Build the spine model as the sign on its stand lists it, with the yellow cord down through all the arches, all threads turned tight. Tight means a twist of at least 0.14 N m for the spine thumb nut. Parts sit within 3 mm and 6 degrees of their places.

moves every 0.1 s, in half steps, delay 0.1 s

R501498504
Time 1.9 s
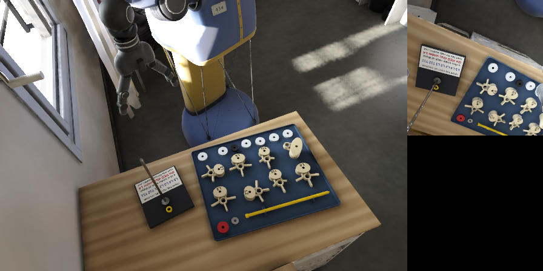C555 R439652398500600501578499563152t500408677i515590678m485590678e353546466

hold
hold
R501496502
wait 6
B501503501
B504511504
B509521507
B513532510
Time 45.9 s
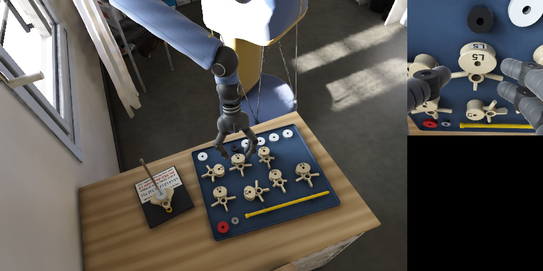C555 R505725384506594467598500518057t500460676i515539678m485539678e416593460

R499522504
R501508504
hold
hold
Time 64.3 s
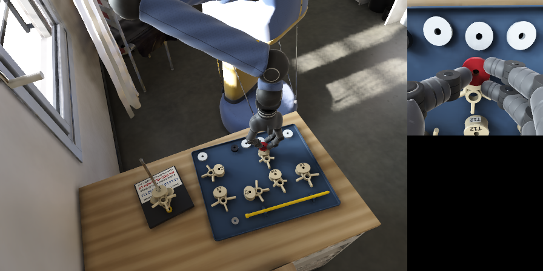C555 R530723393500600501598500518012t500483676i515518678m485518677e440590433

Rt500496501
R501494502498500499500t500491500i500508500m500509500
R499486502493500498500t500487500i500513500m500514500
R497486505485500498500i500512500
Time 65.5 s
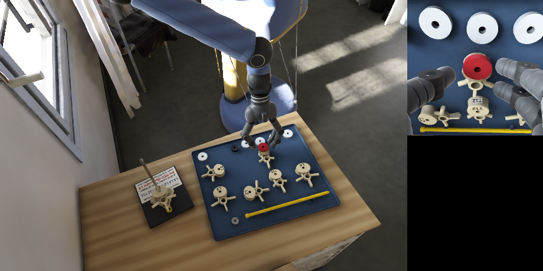C555 R530723394506594467598500518046t500465676i515533678m485534678e434584443

hold
hold
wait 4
R501506502
R501516502
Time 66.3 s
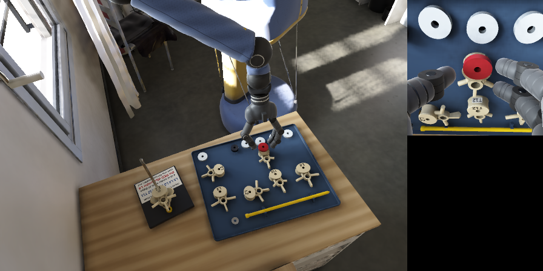C555 R530723394506594467598500518046t500465676i515533678m485534678e434585442

R502518501
R502514501
R501506502
hold
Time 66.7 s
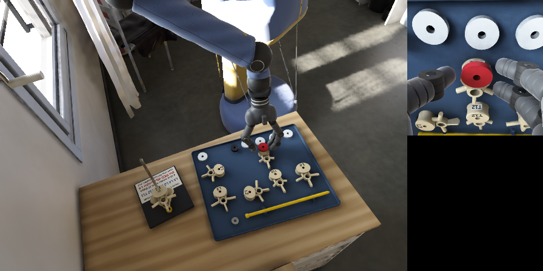C555 R530728394506594467598500518046t500465676i515533678m485534678e435588440

hold
Rt500503500i500495500m500496500
Rt500504500
Ri500495500m500496500
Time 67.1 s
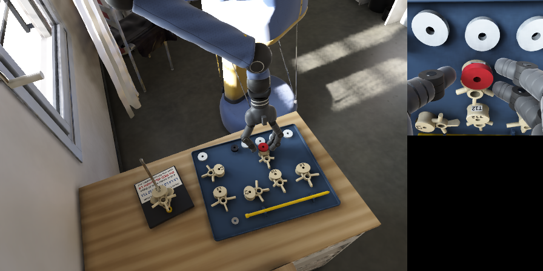C555 R530728394506594467598500518041t500468676i515530678m485531678e435588440

Rt500504500i500495500m500496500
Rt500504500i500495500m500496500
Rt500504501i500495500m500496501
Rt500504501i500495500m500496501
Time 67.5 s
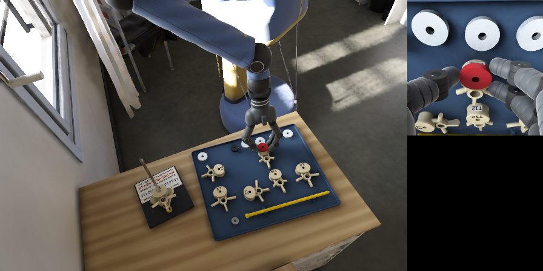C555 R530728394506594467598500518032t500472676i515525678m485527678e435588440

Rt500499500i500494500m500499500
Rt500503499i500498499m500497499
R501498502t500509497i500494498m500493498
Rt500514496i500492497m500490497
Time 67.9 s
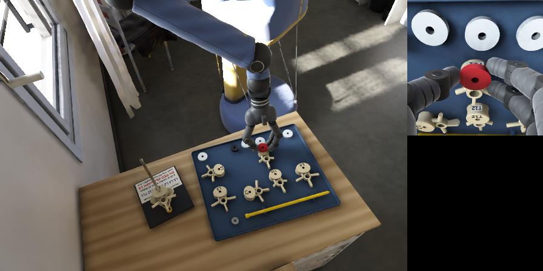C555 R530728394506594467598500518028t500473676i515523678m485526678e435588440

Rt500510497i500493498m500492498
Rt500510496i500492497m500491497
hold
Rt500511496i500491497m500490497
Rt500511497
hold
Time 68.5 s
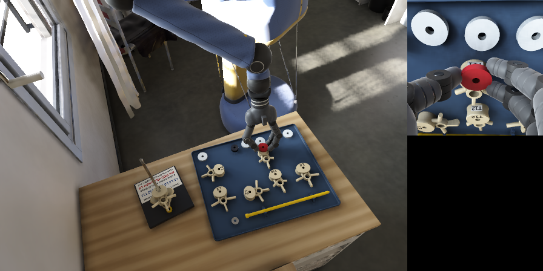C555 R530728394506594467598500518026t500474676i515522678m485525678e435588440

R501494502t500512496
R501476502
R499452502i500491497m500490497
R487424497t500513496
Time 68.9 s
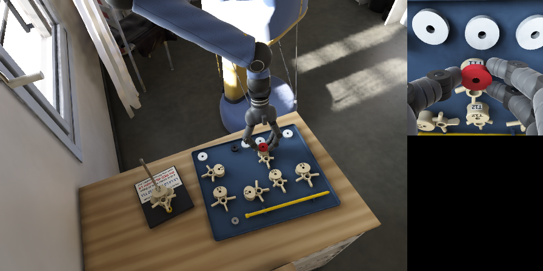C555 R530724394506594467598500518026t500475676i515522678m485525678e434584443

R470404490i500490497e486424570
R446400478500502500500t500514496m500489497e478418591
R425408469i500489497m500488497e470432600
R415414461500502500500t500514495e469446598
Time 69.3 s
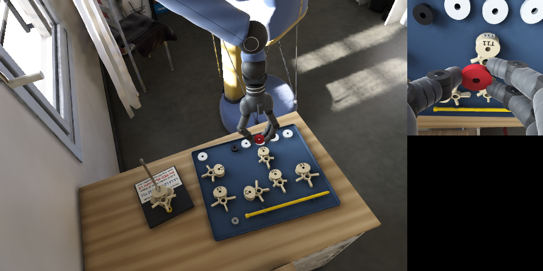C555 R521705390506594466599500517026t500475676i515522678m485525678e430567462

R412418460e473458589
R412418460500502500500e477466581
R413418462e482470571
R413418462500502500500e489474563
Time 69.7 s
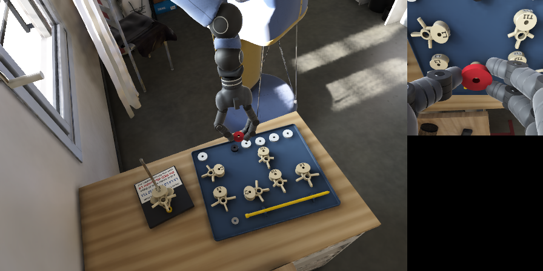C555 R501687381506594466599499516026t500475676i515522678m485525678e425558481

R412418460
R412418460499504502500
R414418459
R415418461e481514522
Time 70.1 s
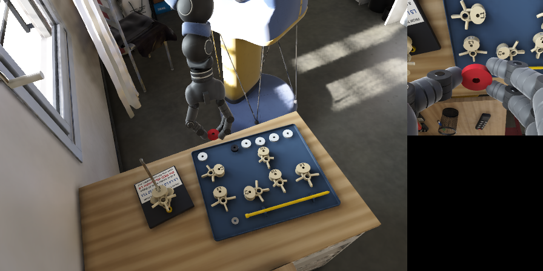C555 R482670371505594466599500514026t500475676i515522678m485525678e424553493

R412418460500502500500e454554507
R412424458e469542494
R412430454501504502500e499504490
R416442442e516490475
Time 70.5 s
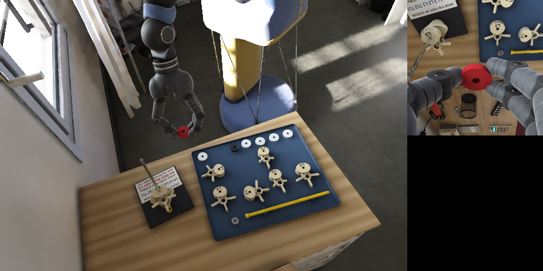C555 R461653362506594466599499513026t500475676i515522678m485525678e419558495

R416462430499502502500e519496457
R426490427
R440508432499502502500
R459514449499504502500
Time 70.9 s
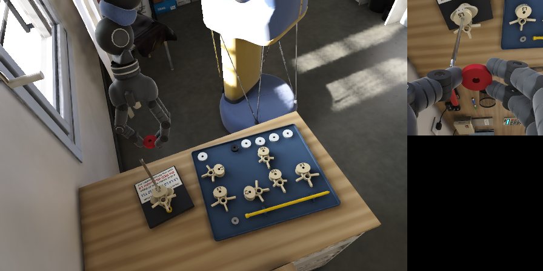C555 R444647347505594467599499512026t500475676i515522678m485525678e423558485

R477512469
R490502486
R499498498
hold
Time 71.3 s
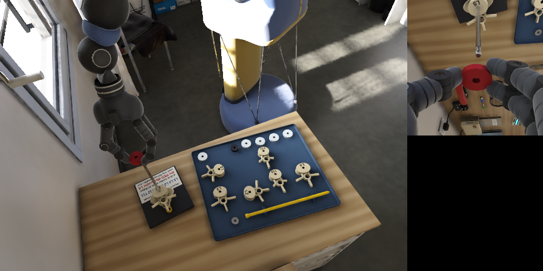C555 R438649340504594466599500511026t500475676i515522678m485525678e424559482

hold
hold
hold
R502498501
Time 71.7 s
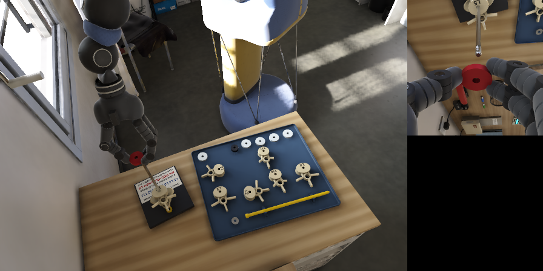C555 R439649340504594466599500511026t500475676i515522678m485525678e423559482

hold
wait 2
R500506515
R499516525
R500520523499500498500
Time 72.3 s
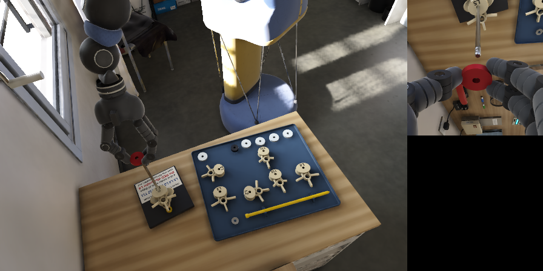C555 R439651342503594466599500511026t500475676i515522678m485525678e422560484

R500520515
R500518506
R501512502
hold
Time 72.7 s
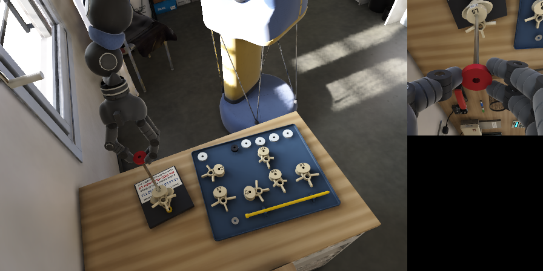C555 R439655344504594466599499511026t500475676i515522678m485525678e420563485

hold
R501496504
hold
hold
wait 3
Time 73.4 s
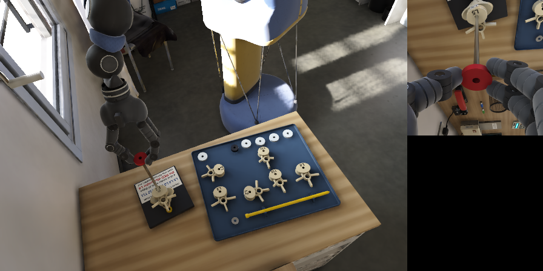C555 R439656344504594466599499511026t500475676i515522678m485525678e420563485

hold
R499504504494500500500
R500512506487500499500
R500518506489500499500
R499518504493500498500
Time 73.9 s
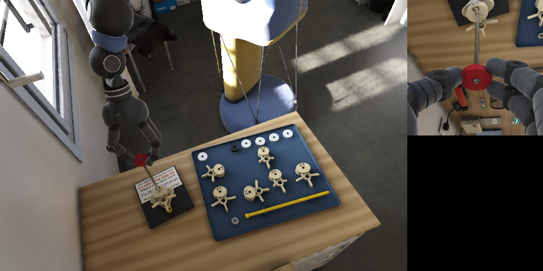C555 R439659344505592460599500511026t500475676i515521678m485525678e416566488

R501510504
R501500504498500501500
hold
hold
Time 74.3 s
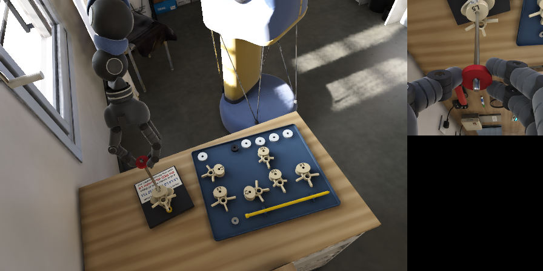C555 R439660344505591459599499511026t500475676i515521678m485525678e414567489

R501516502509500502500
R502536499515500502500
R501560498511500501500
R500574500504500501500
